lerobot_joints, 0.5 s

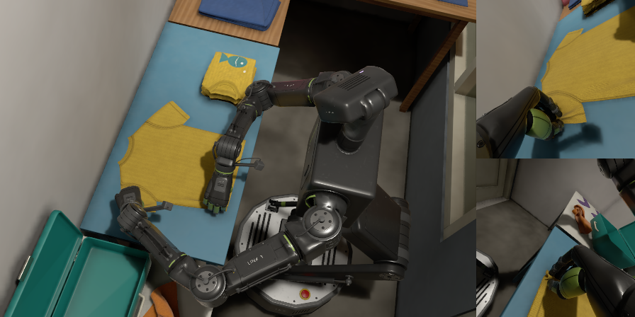R joints 49 14 -69 111 59 -72 -6, 319 104 796, -1 2 -100, 2 100 2, 5, tips 16 35 124, 21 54 126, 4 55 125, -12 55 122, -28 57 109. L joints 76 42 -88 74 104 -47 -37, 582 175 796, 2 -3 -100, -51 86 -4, 6, tips 15 -35 124, 21 -55 126, 4 -56 125, -12 -56 122, -28 -57 109. Torso joints 341. Base. Camera 238 673 2234, 4 -46 -89, -97 -22 7
{"right_j1.pos": 49.1, "right_j2.pos": 14.3, "right_j3.pos": -68.8, "right_j4.pos": 111.1, "right_j5.pos": 58.8, "right_j6.pos": -72.3, "right_j7.pos": -6.0, "right_grip.pos": 5, "right_thumb_x.pos": 15.7, "right_thumb_y.pos": 34.7, "right_thumb_z.pos": 124.1, "right_index_x.pos": 21.0, "right_index_y.pos": 54.1, "right_index_z.pos": 126.0, "right_middle_x.pos": 4.1, "right_middle_y.pos": 55.4, "right_middle_z.pos": 125.4, "right_ring_x.pos": -12.5, "right_ring_y.pos": 54.8, "right_ring_z.pos": 122.0, "right_little_x.pos": -28.1, "right_little_y.pos": 56.7, "right_little_z.pos": 109.4, "left_j1.pos": 76.1, "left_j2.pos": 41.9, "left_j3.pos": -87.8, "left_j4.pos": 74.1, "left_j5.pos": 104.4, "left_j6.pos": -46.7, "left_j7.pos": -37.2, "left_grip.pos": 6, "left_thumb_x.pos": 15.2, "left_thumb_y.pos": -35.1, "left_thumb_z.pos": 124.4, "left_index_x.pos": 21.0, "left_index_y.pos": -55.3, "left_index_z.pos": 125.9, "left_middle_x.pos": 4.1, "left_middle_y.pos": -56.2, "left_middle_z.pos": 125.3, "left_ring_x.pos": -12.5, "left_ring_y.pos": -56.0, "left_ring_z.pos": 121.8, "left_little_x.pos": -27.7, "left_little_y.pos": -57.1, "left_little_z.pos": 109.3, "t1.pos": 341.0, "forward.pos": 0.0, "left.pos": 0.0, "turn_left.pos": 0.0}

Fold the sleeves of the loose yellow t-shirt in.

{"right_j1.pos": 48.8, "right_j2.pos": 15.0, "right_j3.pos": -68.7, "right_j4.pos": 111.5, "right_j5.pos": 58.9, "right_j6.pos": -72.1, "right_j7.pos": -6.3, "right_grip.pos": 0, "right_thumb_x.pos": 15.6, "right_thumb_y.pos": 43.6, "right_thumb_z.pos": 123.3, "right_index_x.pos": 20.8, "right_index_y.pos": 45.7, "right_index_z.pos": 124.0, "right_middle_x.pos": 4.1, "right_middle_y.pos": 46.9, "right_middle_z.pos": 125.3, "right_ring_x.pos": -12.5, "right_ring_y.pos": 47.5, "right_ring_z.pos": 121.6, "right_little_x.pos": -27.8, "right_little_y.pos": 49.3, "right_little_z.pos": 109.5, "left_j1.pos": 76.0, "left_j2.pos": 41.1, "left_j3.pos": -87.7, "left_j4.pos": 73.1, "left_j5.pos": 104.4, "left_j6.pos": -46.8, "left_j7.pos": -37.4, "left_grip.pos": 0, "left_thumb_x.pos": 15.2, "left_thumb_y.pos": -42.8, "left_thumb_z.pos": 123.7, "left_index_x.pos": 21.0, "left_index_y.pos": -47.4, "left_index_z.pos": 125.0, "left_middle_x.pos": 4.1, "left_middle_y.pos": -48.0, "left_middle_z.pos": 125.5, "left_ring_x.pos": -12.5, "left_ring_y.pos": -47.4, "left_ring_z.pos": 121.9, "left_little_x.pos": -27.7, "left_little_y.pos": -48.9, "left_little_z.pos": 109.4, "t1.pos": 340.9, "forward.pos": -0.1, "left.pos": 0.0, "turn_left.pos": 0.0}
